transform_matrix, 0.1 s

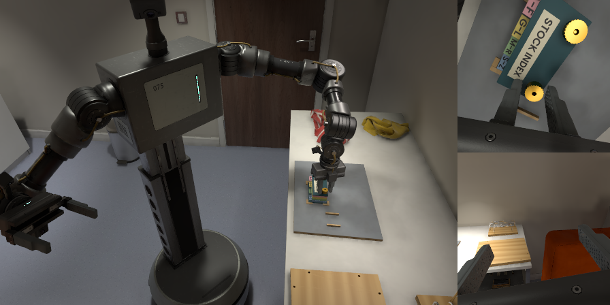R 433 -450 1304, 87 49 -7, 49 -83 27, 110. L 493 356 922, 0 0 -100, 53 85 0, 31. Base. Camera 974 -445 1778, -64 48 -60, 64 77 -7
right matrix: -0.075 0.490 0.868 0.433 0.269 -0.829 0.491 -0.450 0.960 0.270 -0.070 1.304; gripper: 0.110
left matrix: -0.849 0.529 -0.003 0.493 0.529 0.849 0.000 0.356 0.003 -0.001 -1.000 0.922; gripper: 0.031
base: 0.000 0.000 0.000

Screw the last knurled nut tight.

right matrix: -0.074 0.490 0.868 0.433 0.268 -0.829 0.491 -0.450 0.960 0.270 -0.070 1.304
left matrix: -1.000 -0.001 -0.003 0.493 -0.001 1.000 -0.001 0.356 0.003 -0.001 -1.000 0.923
